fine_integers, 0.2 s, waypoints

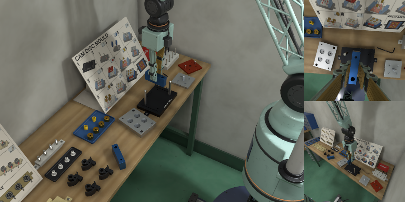R 628 -57 177, 1 2 -100, -7 -100 -2, 23. Camera 54 994 1122, 36 -64 -68, -87 -50 1
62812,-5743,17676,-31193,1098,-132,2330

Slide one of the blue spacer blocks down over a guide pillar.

62503,-11222,17576,-31449,283,-37,1399
